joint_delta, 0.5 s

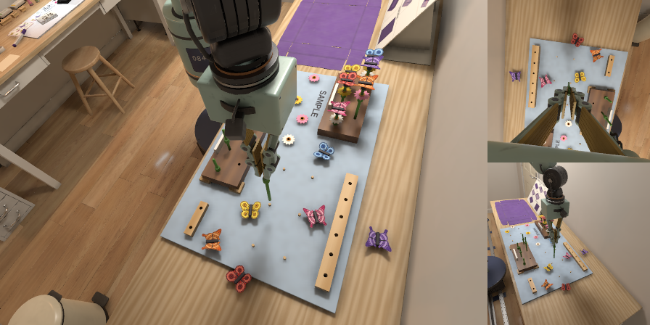R joints -21 38 93 0 47 40, 802 297 1056, 2 1 -100, -33 -94 -2, 7. Torso joints 158. Base. Camera 1092 349 1531, -53 -17 -83, -7 99 -15

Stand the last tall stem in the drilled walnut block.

R531420673497423471499 B500500500
